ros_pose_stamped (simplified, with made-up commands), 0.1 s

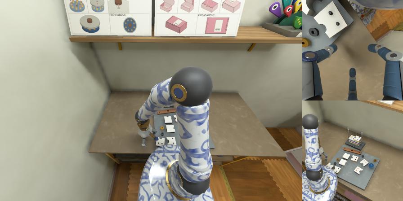R 283 187 84, -5 -6 -100, -33 94 -4, 82, tips 0 -49 147, 43 24 146, -42 24 146. Base. Camera 18 152 776, 66 1 -75, 1 -100 0
pose: {position: {x: 0.2827, y: 0.1867, z: 0.0844}, orientation: {x: 0.167, y: -0.985, z: 0.026, w: 0.031}}
gripper: {position: 0.0815}
thumb: {thumb_x: 0.0000, thumb_y: -0.0490, thumb_z: 0.1467}
index: {index_x: 0.0426, index_y: 0.0243, index_z: 0.1464}
middle: {middle_x: -0.0418, middle_y: 0.0240, middle_z: 0.1460}
base: {forward: 0.0000, left: 0.0000, turn_left: 0.000}

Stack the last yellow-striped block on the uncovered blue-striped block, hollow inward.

pose: {position: {x: 0.2827, y: 0.1866, z: 0.0845}, orientation: {x: 0.167, y: -0.985, z: 0.025, w: 0.031}}
gripper: {position: 0.0817}
thumb: {thumb_x: 0.0000, thumb_y: -0.0487, thumb_z: 0.1459}
index: {index_x: 0.0426, index_y: 0.0244, index_z: 0.1464}
middle: {middle_x: -0.0421, middle_y: 0.0241, middle_z: 0.1461}
base: {forward: 0.0000, left: -0.0508, turn_left: 0.002}
